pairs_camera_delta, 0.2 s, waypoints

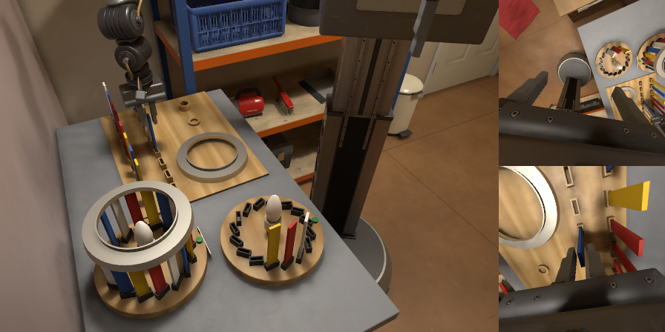R -291 -132 1046, -1 73 68, -89 31 -34, 20. L 287 -157 483, 0 73 68, -99 -10 10, 110. Base. Camera 759, 0 -73 -68

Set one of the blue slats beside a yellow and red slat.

R: position x=+1 y=+1 z=+1 rotation rx=-0.1 ry=+0.0 rz=+0.0 grip=-18 | L: position x=+0 y=+0 z=+0 | base forward=+0 left=+0 turn_left=+0.0
